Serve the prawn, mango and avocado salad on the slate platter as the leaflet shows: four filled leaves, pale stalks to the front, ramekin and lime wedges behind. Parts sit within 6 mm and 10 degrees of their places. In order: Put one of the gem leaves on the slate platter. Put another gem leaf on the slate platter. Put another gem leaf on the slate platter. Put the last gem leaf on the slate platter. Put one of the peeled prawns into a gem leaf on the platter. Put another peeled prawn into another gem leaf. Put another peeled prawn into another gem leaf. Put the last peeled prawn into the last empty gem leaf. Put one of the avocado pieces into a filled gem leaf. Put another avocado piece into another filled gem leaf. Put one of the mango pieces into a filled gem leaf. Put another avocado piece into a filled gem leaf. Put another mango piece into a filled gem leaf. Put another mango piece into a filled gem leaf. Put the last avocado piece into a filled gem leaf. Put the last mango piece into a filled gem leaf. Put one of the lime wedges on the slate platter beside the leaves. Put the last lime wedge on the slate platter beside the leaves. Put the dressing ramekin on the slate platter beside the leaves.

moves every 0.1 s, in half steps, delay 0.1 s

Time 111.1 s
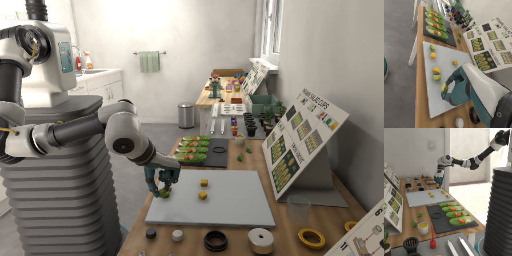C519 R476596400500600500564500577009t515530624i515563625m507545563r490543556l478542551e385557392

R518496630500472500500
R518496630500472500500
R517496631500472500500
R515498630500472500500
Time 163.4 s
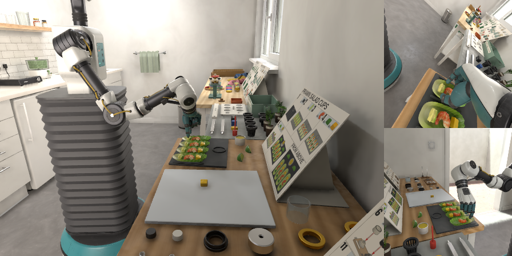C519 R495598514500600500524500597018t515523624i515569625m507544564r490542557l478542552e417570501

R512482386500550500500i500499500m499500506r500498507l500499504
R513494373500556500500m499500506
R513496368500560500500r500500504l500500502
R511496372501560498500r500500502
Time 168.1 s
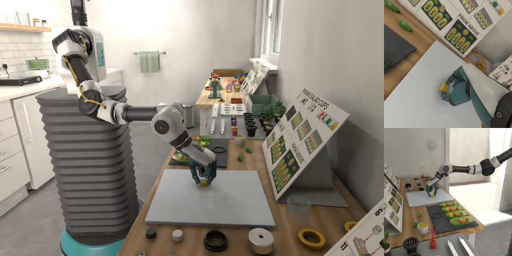C519 R505605419500600501599500486009t515529625i515563626m506543574r490540566l479539560e413552463

Rt500506498i501493497m500500498r500500498l500500498
Rt501511497i502489496m500500497r500500497
Rl501500497
Rt501512497m500500497r500500497
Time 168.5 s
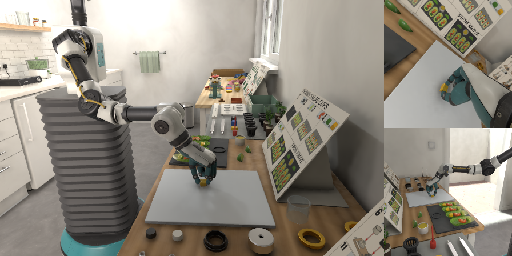C519 R505605419500600501599500486007t515530624i516561625m506544572r490540564l479539558e413552463

Ri501490497m500500497r500500497l501501498
Rm500500497l500500498
Ri501489497m500500497r500500497l500500498
Rm500500497l500500498
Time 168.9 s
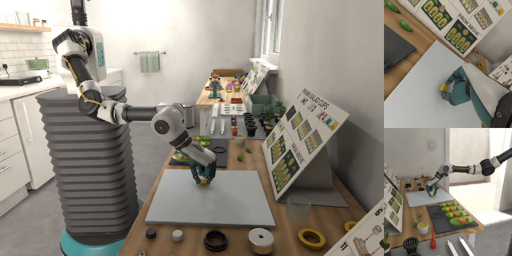C519 R505605419500600501599500486007t515531624i516561625m506544569r490540561l479540555e413552463

R498494503
R498486503m500500497r500501497l500501498
R496478502
R497470501
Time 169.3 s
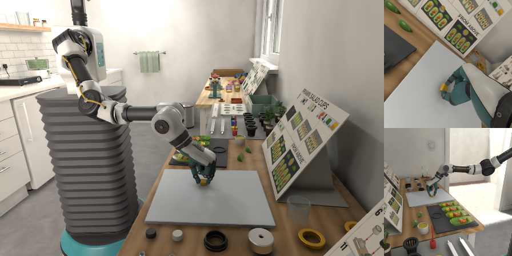C519 R506603419500600500599500486007t515531624i515561626m506544565r490541558l479540553e413552463

R498466508500498500500m500501498r500501499l500501499
R501462538500484500500
R504462572500468500500
R505472605500452500500r499501499l500501499
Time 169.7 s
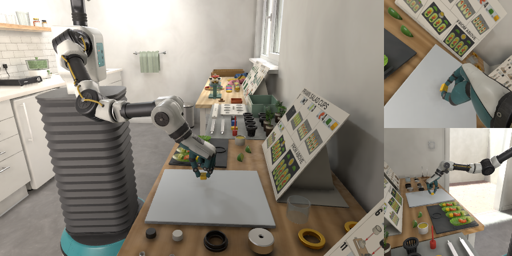C519 R506597423500600500600500493007t515531624i515561626m506545563r490542557l478541552e411552462

R506486627500444500500
R507496637500440500500
R508498635500438500500
R509496638502438501500
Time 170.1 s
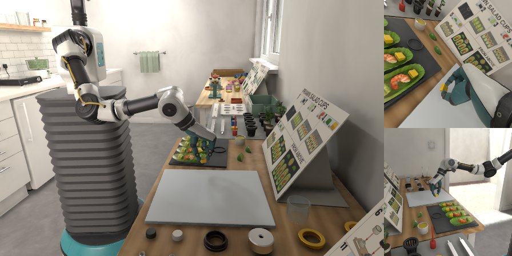C519 R507595448500600500595500530007t515531624i515561626m506545563r490542556l478542551e411557468

R509496638502438501500
R509496638502438501500
R508494635500438500500
R508496635500438500500
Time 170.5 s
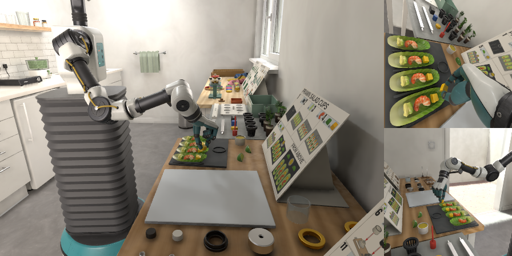C519 R509595475500600500573500568007t515531624i515561626m506545563r490542556l478542551e420561481

R507498632502440501500
R507496632502440501500
R506498630500442500500
R505506608500452500500
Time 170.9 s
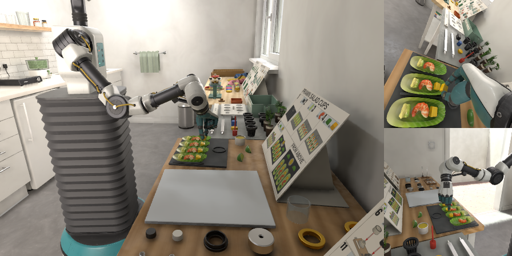C519 R511595502500600500538500592007t515531624i515561626m506545563r490542556l478542551e430559499

R503516581500464500500
R500524542500480500500
R498526515
R497522501
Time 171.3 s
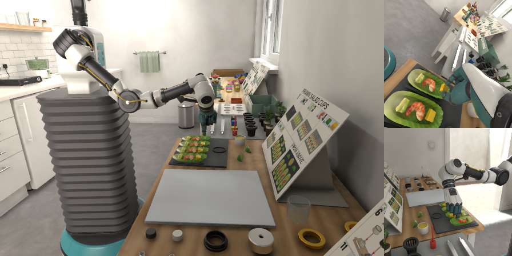C519 R512600516500600500517500599007t515531624i515561626m506545563r490542556l478542551e434557507

R497518501
R499512502
R499508502
hold
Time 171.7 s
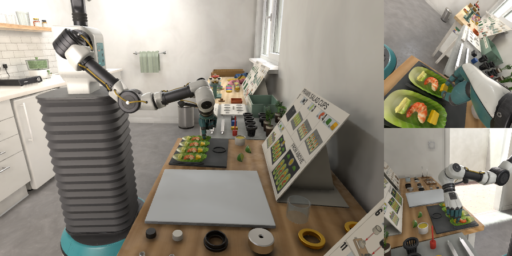C519 R512604516500600500517500599007t515531624i515561626m506545563r490542556l478542551e434557507

R499498502
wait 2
Rt501506499i501495499
Rt500501500i500499500
Rt500498500i500502500
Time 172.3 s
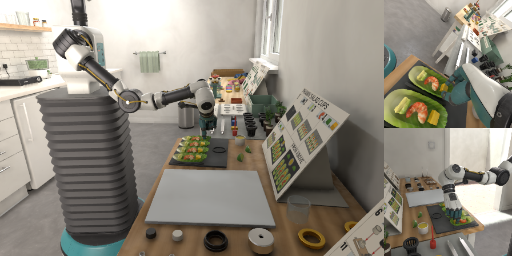C519 R512604516500600500517500598008t515531624i515561626m506545563r490542556l478542551e434557507

Rt500496500i500504500
Rt500496500
Rt500496500
Rt500495500i499504500
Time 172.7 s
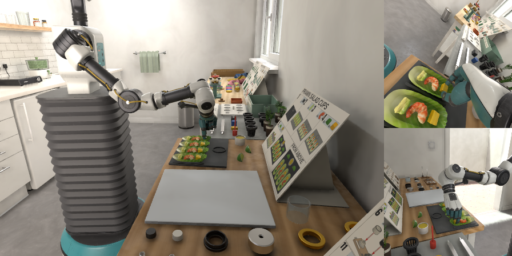C519 R512604516500600500517500598010t515529624i516563625m506545563r490542556l478542551e434557507

Ri499505500
Rt500494500
Ri499506501
R497494501t500494501i499506501
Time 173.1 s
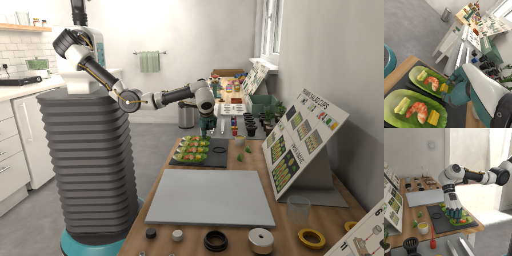C519 R512604516500600500517500598011t516528623i515563625m506545563r490542556l478542551e434557507

R497488501t499493502
R499480502i499506501
R499472502t499494501
R499466502
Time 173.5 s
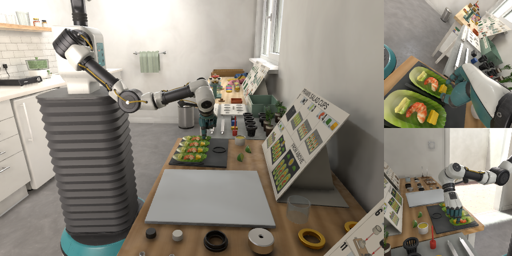C519 R512602516500600500517500598020t515522625i515569626m506545563r490542556l478542551e434557507

R497462501t500504500i500499500m500499505r500498503l500500502
R496468502t500506500i500498500m500498507r500498506l501498505
Rm500497505r500499505l501497506
Rm500500505r500500503l500499503
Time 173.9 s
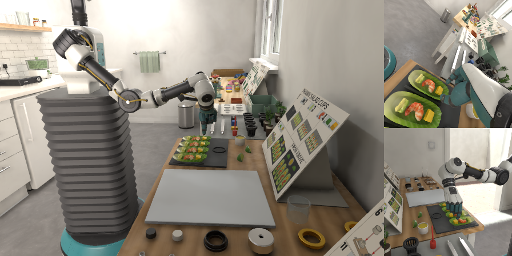C519 R512596516500600500517500598018t515524625i515569626m506544567r490541559l478542553e434557506

Rm500501504r500500502l500500502
R499496502i500499499r500500502l500500502
Rm500500502
Rm500500502r500500502
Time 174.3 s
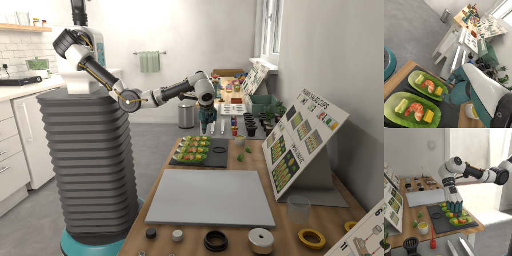C519 R512595516500600500517500598014t515526625i515567625m507543573r490540564l478540558e435557506

Rt500499500i500502501m500500503
Rt500491501i500511502m499501510
Rt500477501i504524502m498514535r500500501
Rt500467499i507532499m497543548r500500501l501500501
Rt500470497i505525497m498557539r500500502
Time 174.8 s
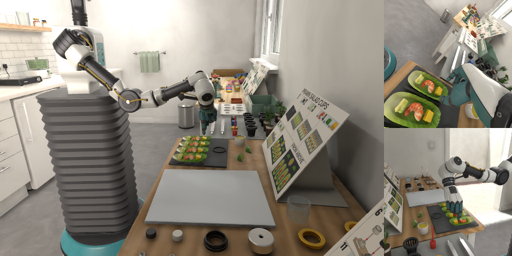C519 R512595516500600500517500598052t515506626i518591627m505555608r490540565l478540558e435557506

Ri506515497m502549517
Rm503527502l500499501
hold
hold
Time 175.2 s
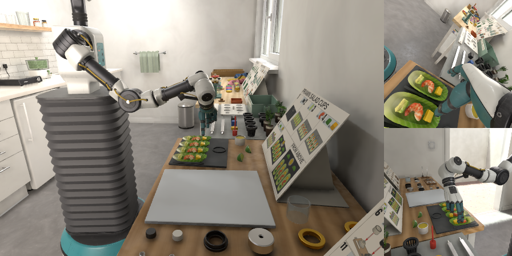C519 R512595516500600500517500598096t515488623i524605625m506605625r490540566l478539560e435557506

R496496484500522500500t500511501i500488501m500488500
R491494464500544500500
R486494445500564500500t500515501i500488500m500488500
R486492438500576500500t500512500i500491499m500488500
